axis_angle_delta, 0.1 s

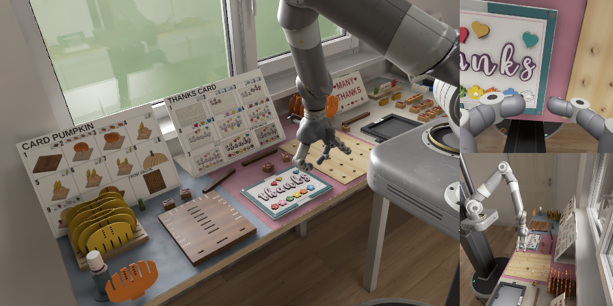R 456 38 66, 0 -2 -100, 12 -99 3, 25, tips 0 -25 157, 30 125 157, 0 23 160, -30 124 158. Base. Camera -277 681 701, 78 -37 -51, -48 -87 -10

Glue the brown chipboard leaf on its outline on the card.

position: 1.1 -2.4 0.1; rotation: -0.02 0.01 1.00 22.5; gripper: 2.5; thumb: 0.0 0.0 0.0; index: 0.0 0.0 0.0; middle: 0.0 0.0 0.0; ring: 0.0 0.1 -0.1
base: 0.0 0.0 0.0
